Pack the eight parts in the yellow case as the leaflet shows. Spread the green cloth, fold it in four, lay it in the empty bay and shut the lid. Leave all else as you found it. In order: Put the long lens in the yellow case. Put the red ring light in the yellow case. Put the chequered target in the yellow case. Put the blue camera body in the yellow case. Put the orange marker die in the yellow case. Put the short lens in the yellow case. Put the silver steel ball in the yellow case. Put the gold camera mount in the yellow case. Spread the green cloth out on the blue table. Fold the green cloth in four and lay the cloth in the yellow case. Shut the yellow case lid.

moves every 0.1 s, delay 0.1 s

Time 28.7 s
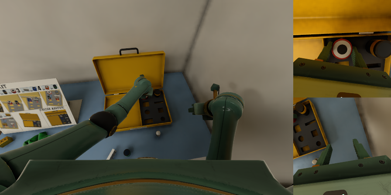C556 R563627314500591541600500501059e555616231 L498665363504594534599500487053e463593283 E500556

hold
hold
hold
hold
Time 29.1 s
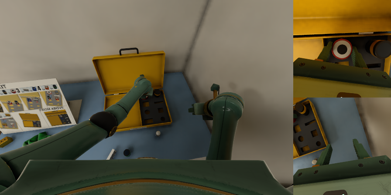C557 R563627314500591541600500501059e555616230 L498665363504594534599500487053e463594282 E500556

hold
L499500500500500500510
L499500499500500500509
hold
L500493500
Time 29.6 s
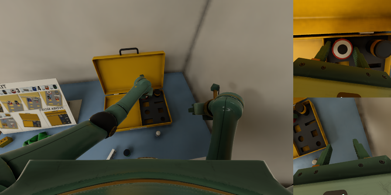C557 R563627314500591541600500501059e555616230 L498665362504594534599500487062e462594282 E500556

L500481500
L498471497
L492465493
L481466485500499500500e486519481
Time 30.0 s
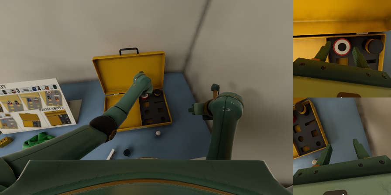C557 R563627314500591541600500501059e555616230 L497656362505594534599500487062e462596279 E500556

L470472476501498500500e479525472
L462478468501497500500e480527464
L457482464501497500500
L456484464501497500500
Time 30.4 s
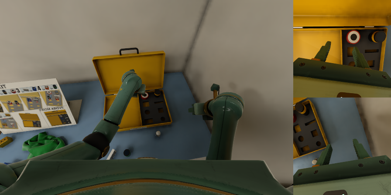C557 R563627314500591541600500501059e555616230 L482643349504593537600499491062e453609263 E500556

L456484464501497501500
L455484464501497501500
L455484464501497501500
L455485464501497500500e486508466
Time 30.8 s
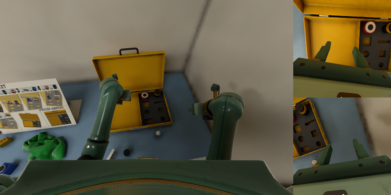C557 R563627314500591541600500501059e555616230 L465637336503592539600499494062e449613251 E500556

L456484464501497500500
L457485465501498501500
L460486467501498501500
L467488473501498500500
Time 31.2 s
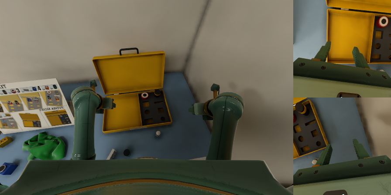C557 R563627314500591541600500501059e555616230 L445630319501591542600499498062e443616234 E500556

L476491480500498500500
L485495488
L494498495
hold
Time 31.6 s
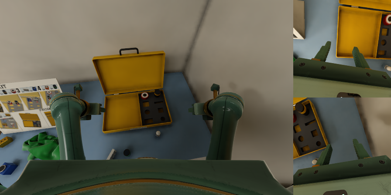C557 R563627314500591541600500501059e555616230 L438627314501591542600499500062e442616230 E500556

hold
hold
Re512500499
Re523500499
Re523500499
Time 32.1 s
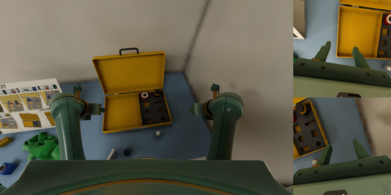C557 R563627314500591541600500501059e557616230 L438628314501591542600499500062e443616230 E500556

hold
hold
hold
hold
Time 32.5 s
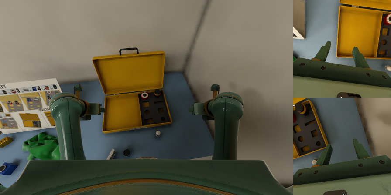C557 R563627314500591541600500501059e563616230 L438628314501591542600500500062e442616230 E500556

hold
B499501497
B496503485
B491505469
B486508453
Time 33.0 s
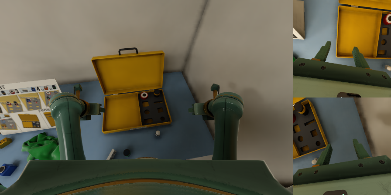C557 R563628314500591541600500501059e563616228 L438628314501591541600499500062e442616230 E500556

L500499498 B483511441
B482512434
B482512433
B483511438
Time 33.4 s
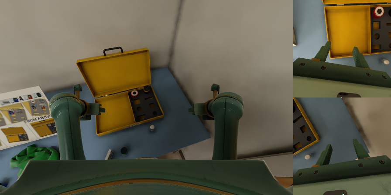C556 R563627314500591541600500501059e563616230 L438628314501591542600500500062e442616230 E500556

B485510447
B489507462
B494504479
hold
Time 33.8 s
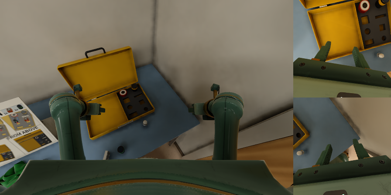C556 R563627314500591542600500501059e563616230 L438627314500591542600500500062e443616231 E500556

hold
hold
hold
Le496500500
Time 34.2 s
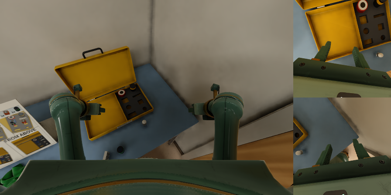C557 R563627314500591541600500501059e563616230 L438628314500591542600500500062e442616230 E500556

Le480500499
Le463499499
Le455497501
L499499500e453493503
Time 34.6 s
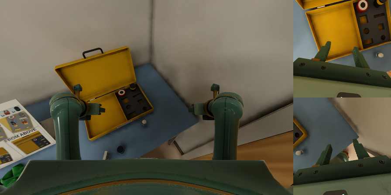C557 R563628314500591541600500501059e563616230 L438628314500591542600500500062e434616230 E500556

Le452490505
Le452487507
L500500500e453484509
Le455481511
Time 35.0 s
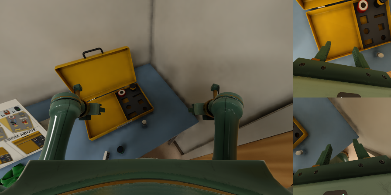C557 R563627314500591541600500501059e563616230 L438627314500591541600500500062e415612232 E500556

Le468484508
hold
hold
hold
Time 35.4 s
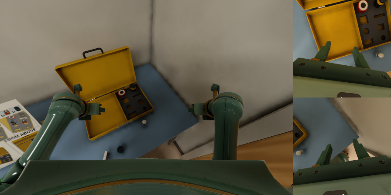C557 R563628314500591541600500501059e563616230 L438628314500591541600500500062e402607235 E500556

hold
L502503491500509500500
L505507481500519501506
L507510472499528501500
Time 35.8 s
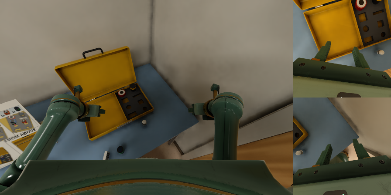C557 R563628314500591541600500501059e563616230 L438629311504591541600500491062e400606233 E500556

L508513467498534501509
L509514464498537502500
L509514463499538502504e474474479
L509514462499538501500e477474483
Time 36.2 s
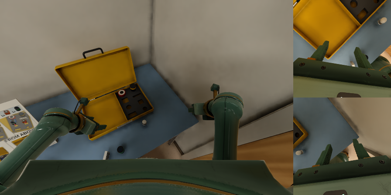C557 R563628314500591541600500501059e563616230 L442635295522592532579502439076e385594221 E500556

L507515461498538501505e479475489
L507515461498537501500
L507514462498537502504
L506514462498537502500
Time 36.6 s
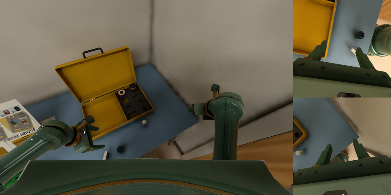C557 R563627314500591541600500501059e563616230 L446641279533593515535502407085e377584218 E500556

L505513464498535501500e492489503
L504511470498529501500e497496502
L503508478499521501500
L501504488499511500500
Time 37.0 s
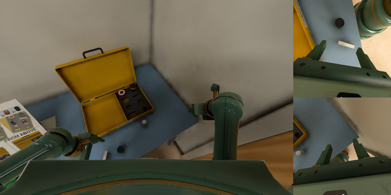C556 R563627314500591541600500501059e563616230 L447646267534594499496500400085e375581219 E500556

L500501496499504500503
hold
hold
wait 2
L503510497
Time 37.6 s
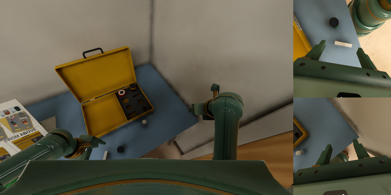C557 R563627314500591541600500501059e563616230 L447646265534594496490500401088e375581220 E500556

L505521495
L505527494
L504527496
L502525498501500500500
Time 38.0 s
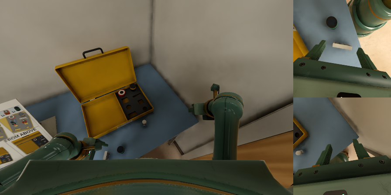C556 R563627314500591541600500501059e563616230 L449654264534594496490500401088e378585218 E500556

L501520500
L500512499
hold
hold
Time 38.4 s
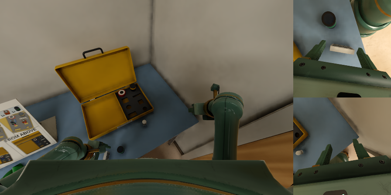C557 R563627314500591541600500501059e563616230 L450662263534594497490500401088e382589216 E500556

L500499500500500501460
L500500500500500501460
L500500500500500500460e502502497
L500500500500500500460
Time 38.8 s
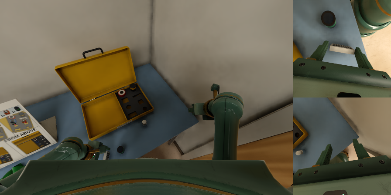C557 R563627314500591541600500501059e563616230 L449662263533594497490500401063e382589215 E500556

L500500500500500500490
L500500500500500500490
L500500500500500500490
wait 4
L500486500
L501472503500498500500
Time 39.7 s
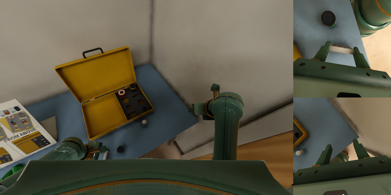C557 R563627314500591541600500501059e563616230 L449662263534594497490500401063e382588215 E500556

L505464514500491500500
L511466529500483499500
L517477546500474499500e520526518
L520489559500466500500e536539522
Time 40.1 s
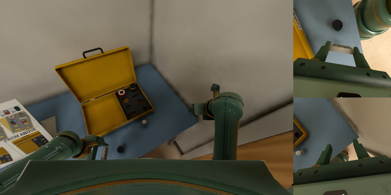C556 R563627314500591541600500501059e563616230 L452648271534594503507500400063e383592221 E500556

L522496564500462500500e545542527
L522497564501462500500e550538531
L521497565501462500500e554533533
L520497565501462500500e557527536
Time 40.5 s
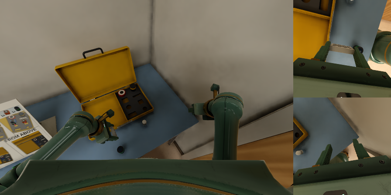C557 R563628314500591541600500501059e563616230 L460646295529594517552500415063e398605230 E500556

L520498564501461500500
L520498563501461500500
L520497563501462501500
L520497562501462501500
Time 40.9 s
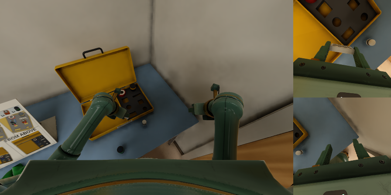C557 R563627314500591541600500501059e563616230 L470645326514594531593499462063e429613252 E500556

L520497562501461500500
L519497561502462500500
L518498558502464500500
L517501552501468500500
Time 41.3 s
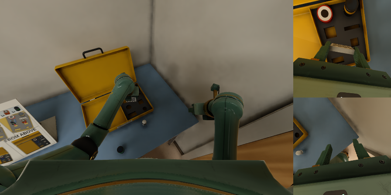C557 R563627314500591541600500501059e563616230 L477645349497594533599500510063e447608267 E500556

L513510537501476500500
L508520522501486500500
L502526509501494500500
L500525502501498500500
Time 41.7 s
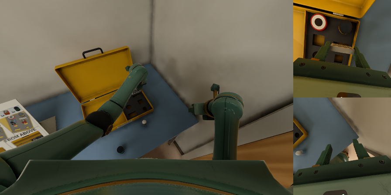C557 R563627314500591541600500501059e563616230 L483650366484594530589500546063e459592285 E500556

L499516499
L500506499
hold
hold
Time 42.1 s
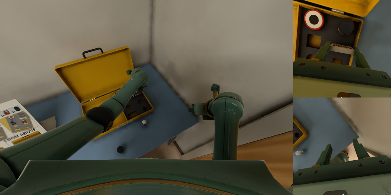C557 R563627314500591541600500501059e563616230 L483655366484594530588500547063e459591286 E500556

hold
L499502499500501500500
L499504498500502500500
L499504498500502500500
L499504499
